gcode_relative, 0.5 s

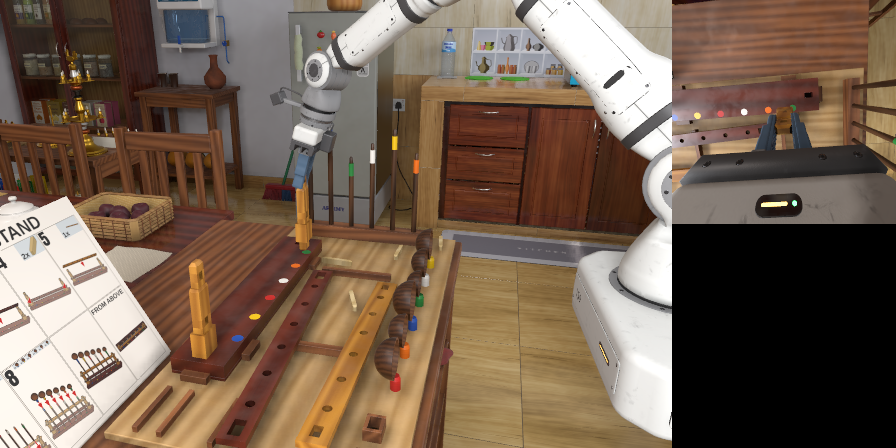R 667 -286 208, 27 -2 -96, -9 -100 0, 20. Base. Camera 393 785 542, 17 -92 -36, -98 -18 -1

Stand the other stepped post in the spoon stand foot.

G91 G1 X22.4 Y-58.6 Z-1.4 A0.0 B0.0 C0.0 S0.0
